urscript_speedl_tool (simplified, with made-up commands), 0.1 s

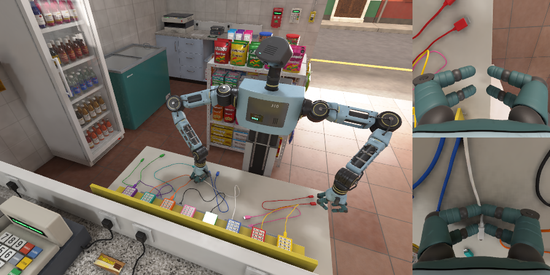R -32 1023 910, 0 100 0, -78 0 -62, 0, tips 19 -6 107, 19 6 107, -19 11 107, -19 -10 107. L 596 918 638, 0 100 0, 92 0 -40, 16, tips 19 16 109, 19 -16 109, -19 -16 109, -19 16 109. Base. Camera 1013, 0 61 80, 100 0 0

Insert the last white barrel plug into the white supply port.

right: speedl(in_tool([0.026, 0.018, -0.149, 0.00, 0.00, -0.35]), a=5)
right: rq_move(255)
right: set_thumb([0.001, -0.009, 0.013])
right: set_index([0.000, 0.000, 0.000])
right: set_middle([0.000, 0.000, 0.000])
right: set_ring([0.000, 0.000, 0.000])
left: speedl(in_tool([0.000, 0.000, 0.000, 0.00, 0.00, 0.00]), a=5)
left: rq_move(219)
left: set_thumb([0.000, 0.000, 0.000])
left: set_index([0.000, 0.000, 0.000])
left: set_middle([0.000, 0.000, 0.000])
left: set_ring([0.000, 0.000, 0.000])
set_base([0.000, 0.000, 0.00])
